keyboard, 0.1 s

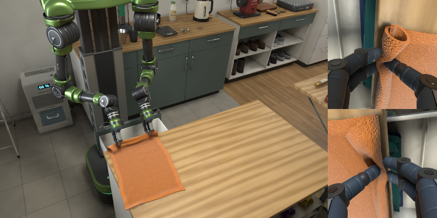R -223 1069 1046, 10 97 -21, -44 23 87, 4, tips 0 -11 144, 12 9 146, -12 10 146. L -57 1069 1129, 11 97 -21, 45 -24 -86, 3, tips 0 11 144, 12 -9 146, -12 -10 146. Base. Camera 1901, 1 62 78, 100 -2 0

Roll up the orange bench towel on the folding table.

R> d1 r1 s2 i4 j2 x4 L> d1 r1 s2 i4 j2 x3
